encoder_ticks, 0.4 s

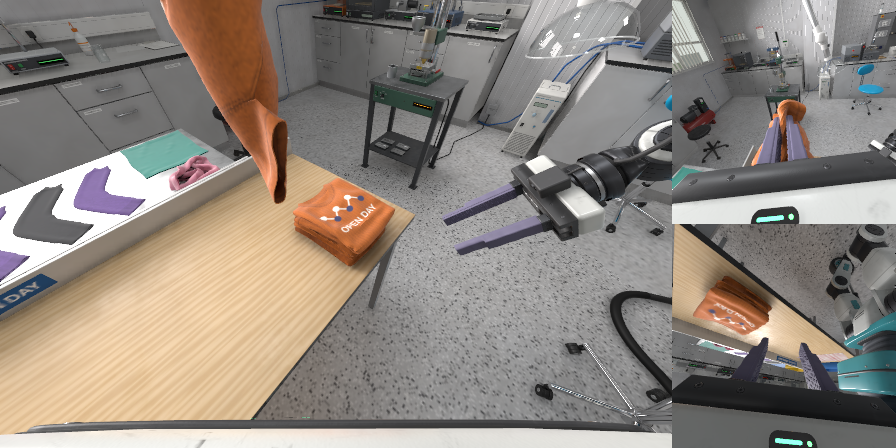R joints 88 79 -89 106 -44 68 -73, 407 -222 227, 0 77 -64, -100 0 0, 58. L joints 133 44 -64 102 87 -81 44, 459 115 694, 86 -41 -31, -43 -90 0, 10. Torso joints 381. Base. Head 0 49. Camera 148 0 547, 66 0 -75, 0 -100 0
3044,2943,1033,3256,1548,2821,1221,58,3565,2546,1322,3207,3042,1125,2549,10,381,0,0,2048,2047,2603

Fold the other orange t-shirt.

3044,2943,1033,3256,1548,2821,1221,58,3565,2546,1322,3207,3042,1126,2548,7,381,0,0,2048,2048,2603
